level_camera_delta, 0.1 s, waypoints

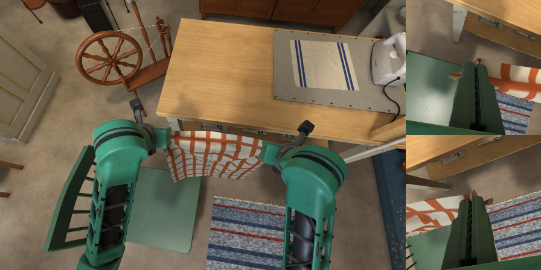R 205 536 168, 8 88 47, 97 4 -24, 2. L -129 535 219, 7 88 48, 100 -5 -6, 1. Base. Camera 1598, 0 93 36, 100 0 0

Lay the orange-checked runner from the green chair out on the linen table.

R500500500500500500498 L499500500500500500499 B542501500
